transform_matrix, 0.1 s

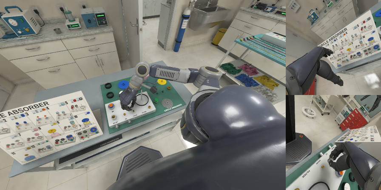R 364 -110 138, 0 -1 -100, -20 98 -1, 8, tips 15 35 124, 23 58 125, 6 57 125, -10 42 57, -22 41 52. L 319 370 309, 0 0 -100, -100 0 0, 96, tips 15 12 123, 21 -106 124, 4 -106 125, -13 -107 122, -28 -104 102. Base. Head -30 54. Camera 96 -37 630, 51 -30 -81, -50 -86 0
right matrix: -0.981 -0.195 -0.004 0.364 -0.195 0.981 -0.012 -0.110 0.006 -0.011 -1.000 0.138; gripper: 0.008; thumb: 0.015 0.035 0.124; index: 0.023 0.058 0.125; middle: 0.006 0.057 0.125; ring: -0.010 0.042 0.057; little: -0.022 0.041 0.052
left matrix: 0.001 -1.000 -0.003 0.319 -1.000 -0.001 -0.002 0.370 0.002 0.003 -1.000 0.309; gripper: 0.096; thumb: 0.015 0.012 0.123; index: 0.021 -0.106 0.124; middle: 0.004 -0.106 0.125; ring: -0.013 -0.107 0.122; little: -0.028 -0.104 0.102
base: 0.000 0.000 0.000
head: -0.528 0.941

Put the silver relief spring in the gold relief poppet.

right matrix: -1.000 -0.031 -0.002 0.381 -0.031 1.000 -0.004 -0.050 0.003 -0.004 -1.000 0.138; gripper: 0.000; thumb: 0.016 0.042 0.122; index: 0.023 0.053 0.123; middle: 0.006 0.053 0.123; little: -0.022 0.042 0.051
left matrix: 0.000 -1.000 -0.002 0.319 -1.000 0.000 -0.002 0.370 0.002 0.002 -1.000 0.309
